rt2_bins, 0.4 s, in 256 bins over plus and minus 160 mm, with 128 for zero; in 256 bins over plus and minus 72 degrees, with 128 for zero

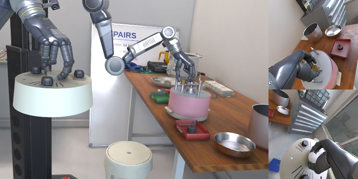R 408 -268 306, 0 0 -100, 99 15 0, 32, tips 15 24 124, 24 69 125, 6 71 125, -10 43 56, -22 42 51. L 456 451 187, 0 0 -100, -98 -19 0, 20, tips 22 -30 124, 24 -67 126, 5 -62 124, -10 -43 56, -22 -42 51. Base. Camera 928 -674 460, -53 80 -28, 81 58 9

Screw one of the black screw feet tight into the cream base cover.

0 128 128 128 128 128 128 211 128 128 128 128 128 128 128 128 128 128 128 128 128 128 128 127 127 154 128 128 128 199 125 130 128 128 129 128 128 126 128 128 129 131 128 129 130 128 128 128
